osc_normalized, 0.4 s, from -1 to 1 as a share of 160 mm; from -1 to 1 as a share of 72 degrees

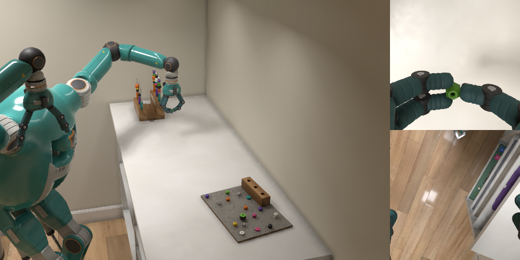R 277 -282 1167, -1 0 -100, 47 88 0, 126, tips 0 -75 146, 12 74 147, -12 74 147. L 395 539 922, 1 -2 -100, 72 70 0, 5, tips 0 13 129, 12 -10 131, -12 -10 131. Base. Camera 1089 -1331 1772, -27 86 -43, 95 30 0

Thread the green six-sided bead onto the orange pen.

[0.000, 0.000, 0.000, 0.000, 0.000, 0.000, -1.00, 0.000, 0.000, 0.000, 0.000, 0.000, 0.000, 0.000, 0.000, 0.000, 0.000, 0.000, 0.000, 0.000, 0.000, 0.000, 1.00, 0.000, 0.000, 0.000, 0.000, 0.000, 0.000, 0.000, 0.000, 0.000, 0.003, -0.004, 0.000]
